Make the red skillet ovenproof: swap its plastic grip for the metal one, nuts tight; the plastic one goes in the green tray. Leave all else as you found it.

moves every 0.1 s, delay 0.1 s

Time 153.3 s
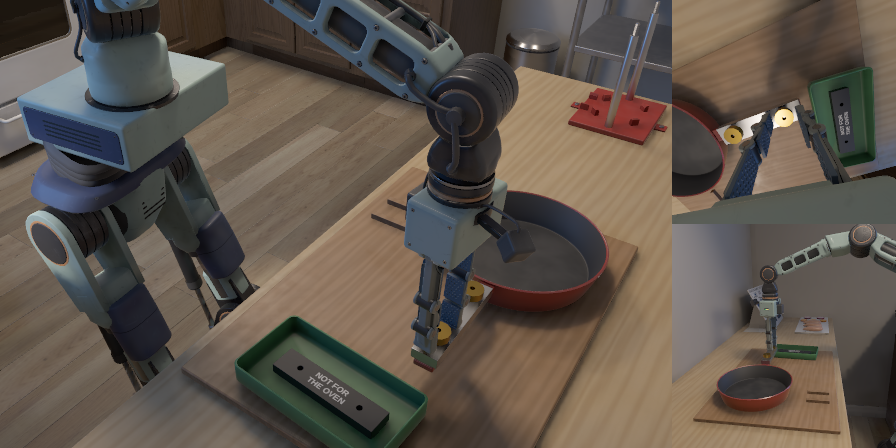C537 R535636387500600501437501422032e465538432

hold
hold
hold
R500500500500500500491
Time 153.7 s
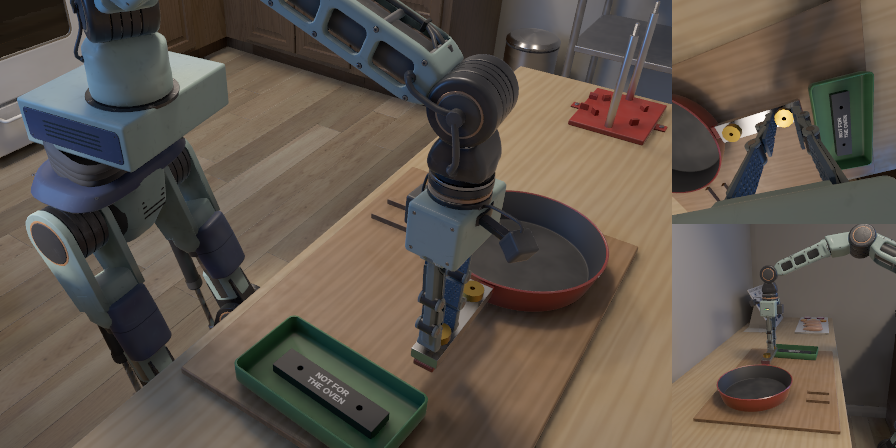C537 R535636387500600501438501422028e465538432

hold
hold
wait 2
R500500500500524500500
R500500500500549500500
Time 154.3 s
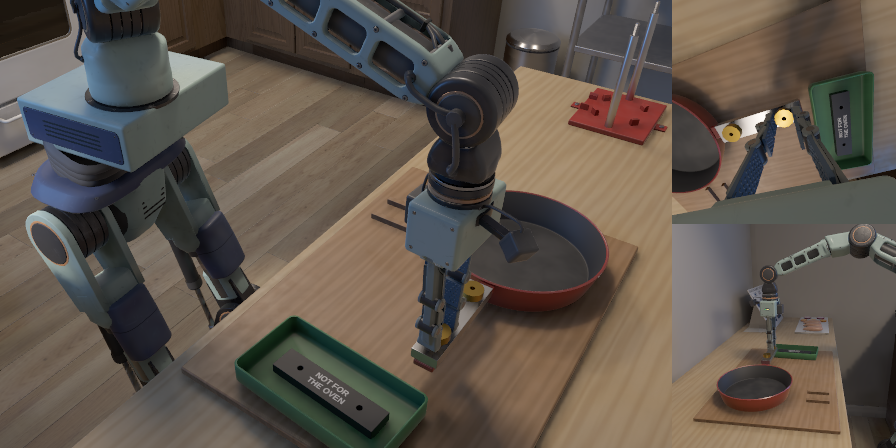C537 R535636387500600501438501422027e465538432

R500500500500557500500
R500500500500557500500
R500500500500558500500
R500500500500558500500
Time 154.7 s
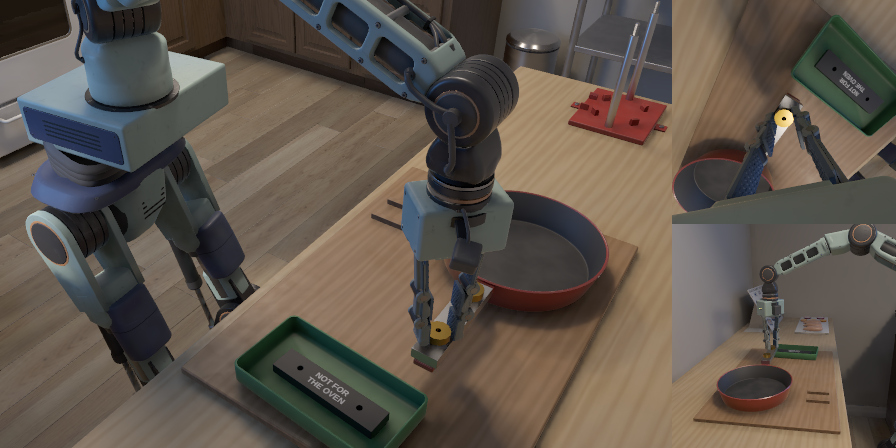C537 R535636387500600501400500500027e469536437

R500500500500558500500
R500500500500558500500
R500500500500558500500
R500499500500558501500
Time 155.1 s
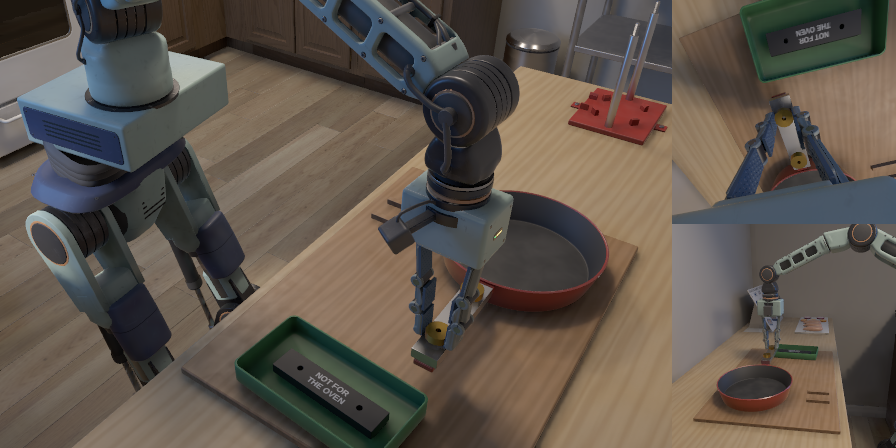C537 R535636387500600501428500569027e472535440

R500499500500557501500
R500499500500557500500
R500499500500557500500
R500499500500558501500
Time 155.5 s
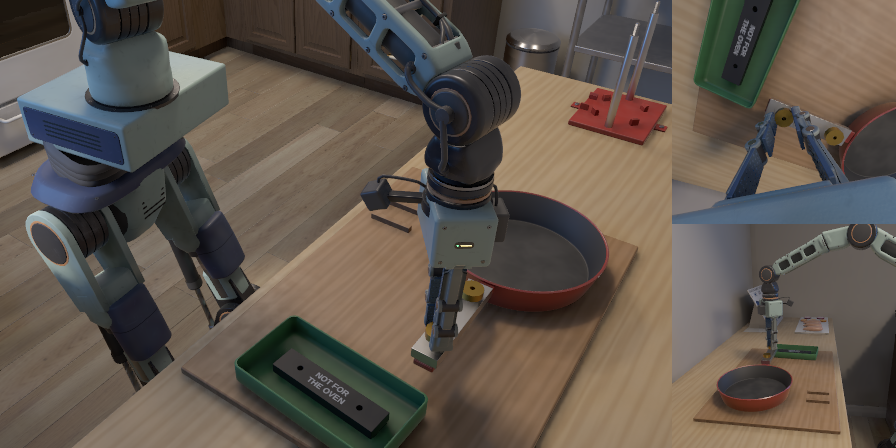C537 R535636387500600501507499600027e476534444

R500499500500557501500
R500499501500557500500
R500499501500558500500
R500499501500558500500
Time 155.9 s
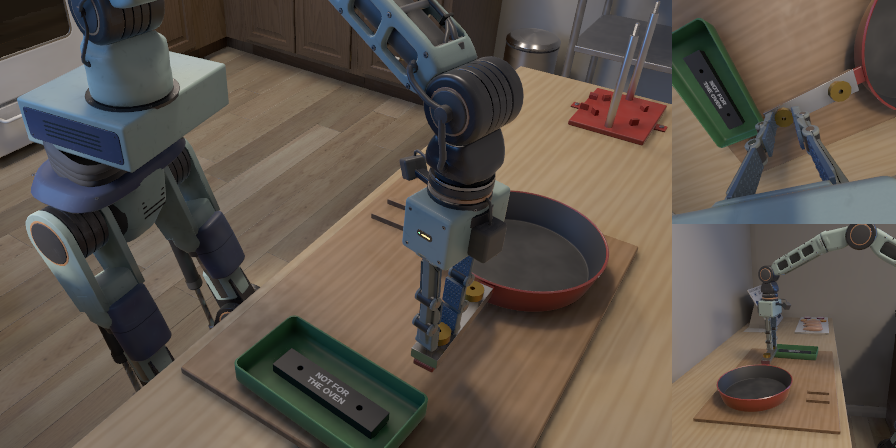C537 R535636387500600501581499559027e480534448

R500499500500557500500
R500499500500558500500
R500499500500557500500e512504512
R500499500500558500500
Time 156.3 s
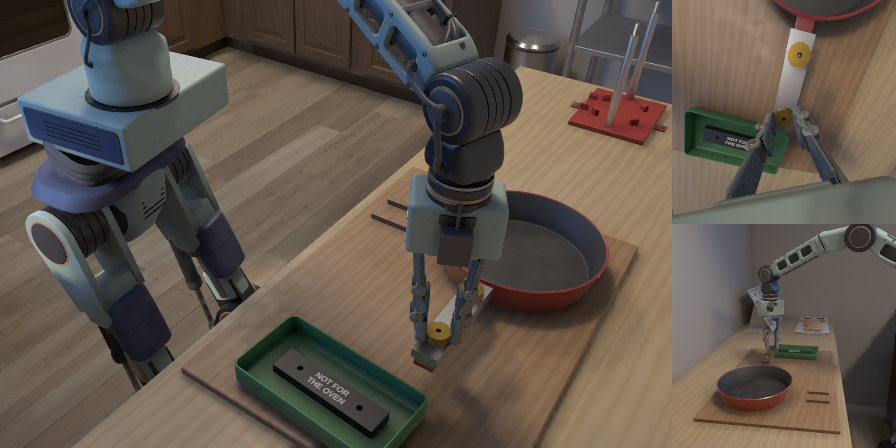C537 R535636387500600501597500475027e484535451

R500499500499558501500
R500499500499557501500
R500499500500558501500
R500499500500555500500
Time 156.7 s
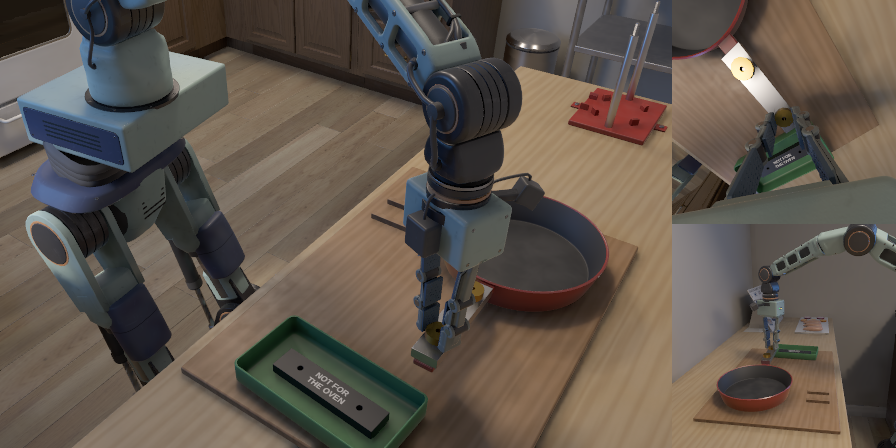C537 R535636387500600501542500409027e489537456

R500499500500549500500
R500499500500541500500
R500499500500532500500
R500499500500525501500
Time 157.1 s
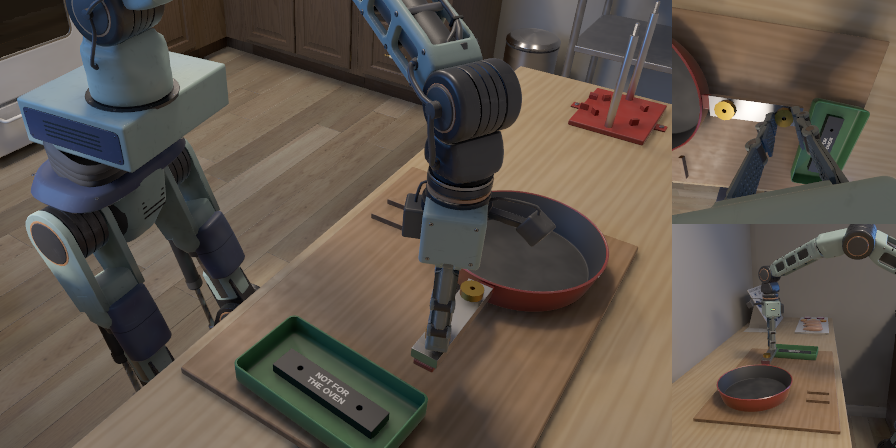C537 R535636387500600501471501404027e492539459

R500499500500514501500
R500499500500506500500
hold
hold
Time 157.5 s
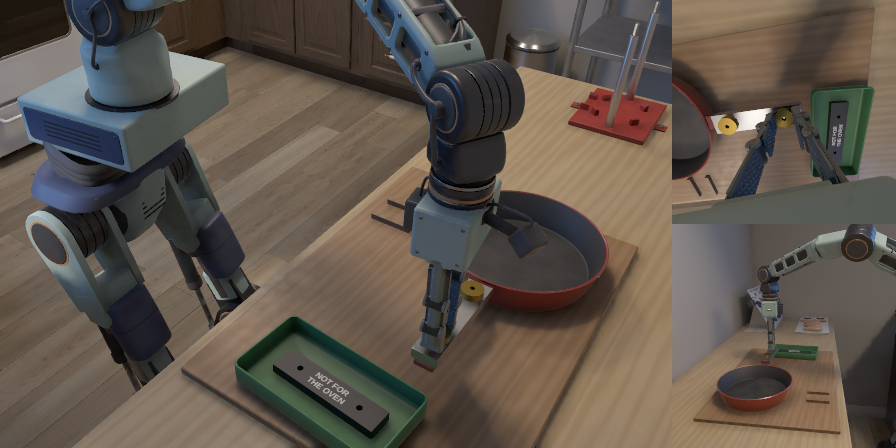C537 R535636387500600501451501413027e493541459

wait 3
R499498500
hold
hold
R499498501500512500500
R499498501500522500500
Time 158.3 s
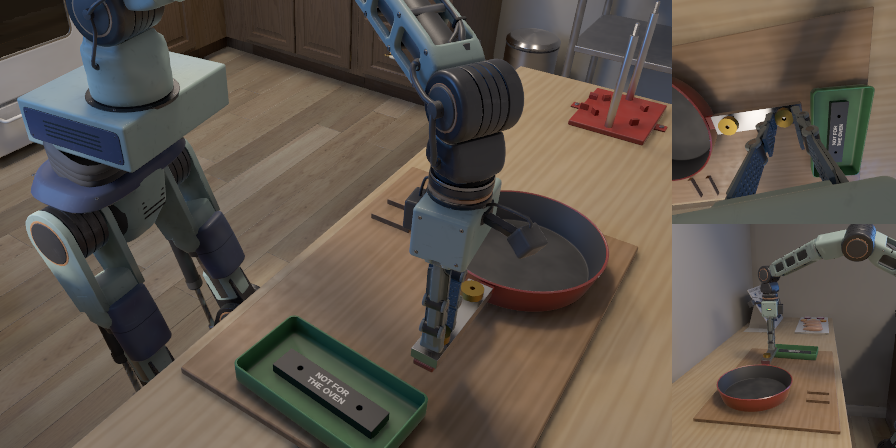C537 R535636387500600501449501414027e493540459

R500498500500518500500
hold
hold
R500498500500502500515
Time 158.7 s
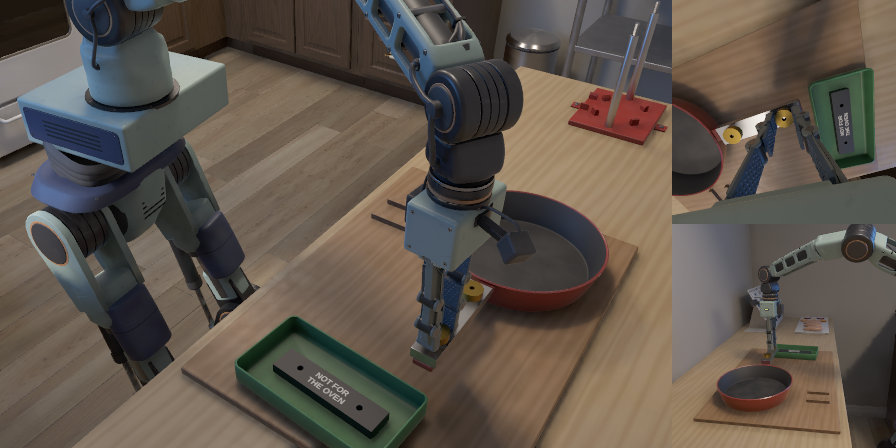C537 R535636387500600501434501425027e494541460

hold
hold
hold
R500501501500501500500
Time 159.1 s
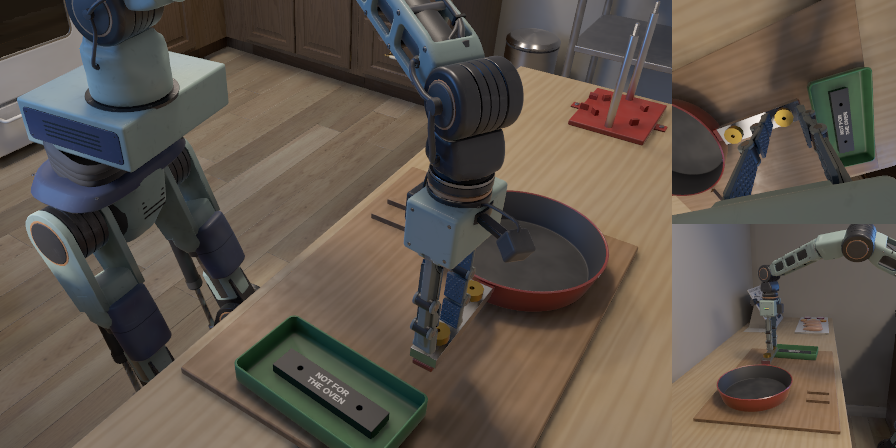C537 R535635387500600501433501425042e494541460

hold
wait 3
R500501500
hold
R500501500
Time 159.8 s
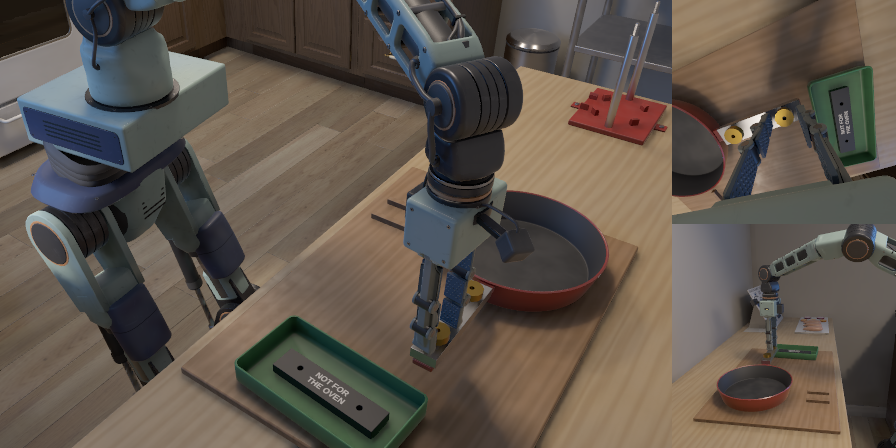C537 R535636387500600501433501426042e494541460

hold
hold
R500485500499500499538
R499468501496500496500
R496458504490500491500
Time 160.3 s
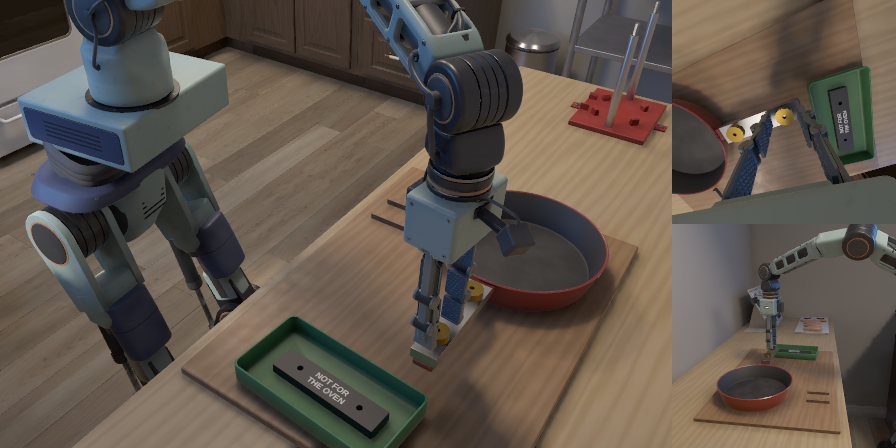C537 R535632387501600499433501426042e493540461

R492459508485500486500
R487462514483500484500
R482468518484500484500
R481476518486500486500
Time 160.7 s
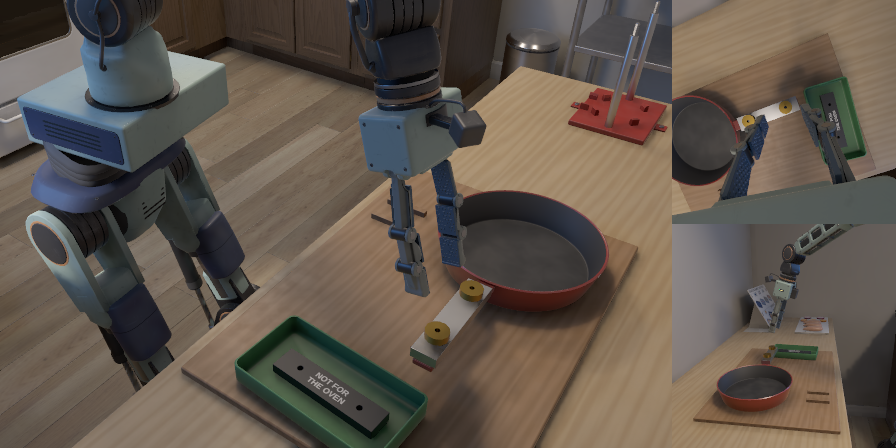C537 R530613393526593475433499426070e477511482

R483483516488500489500
R490492510
R497498503499500499500
hold
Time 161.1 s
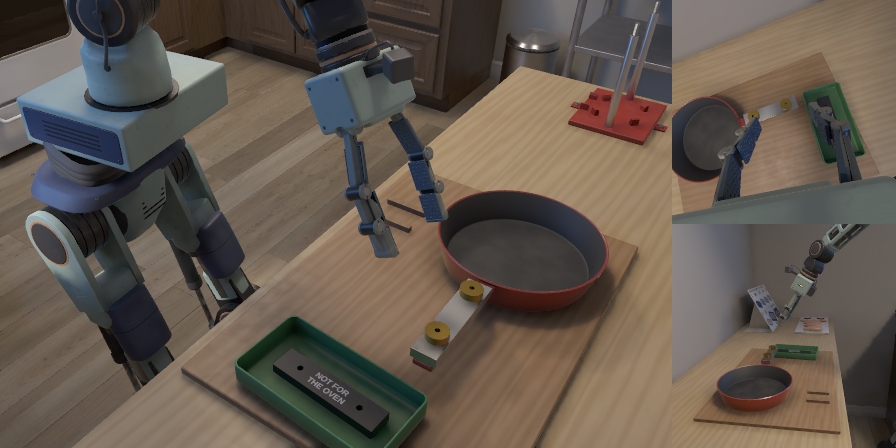C537 R525608397536587465433498426080e464502488

hold
hold
hold
hold
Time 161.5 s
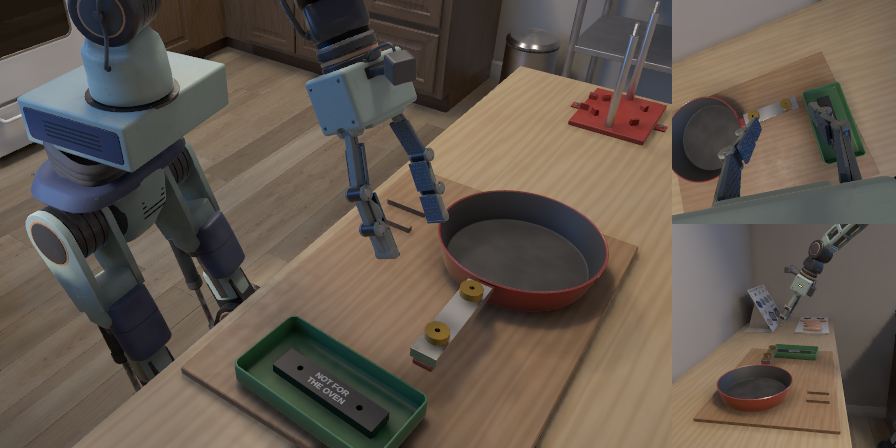C537 R525608397535587465433498426080e464502487

hold
hold
hold
hold
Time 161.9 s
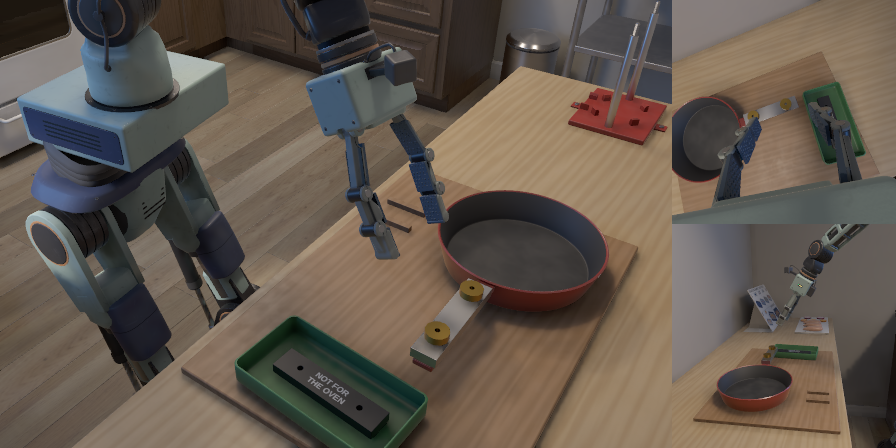C537 R525608397535587465433498426080e464502487

hold
hold
hold
hold
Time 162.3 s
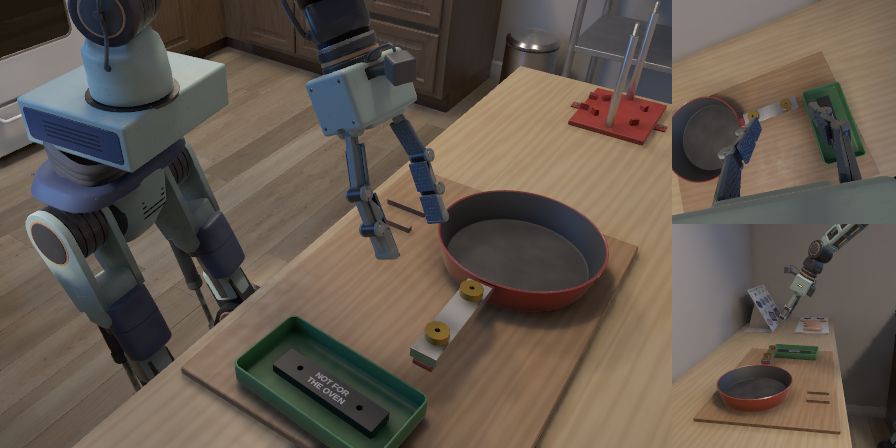C537 R525608397535587465433498426080e464502487

done
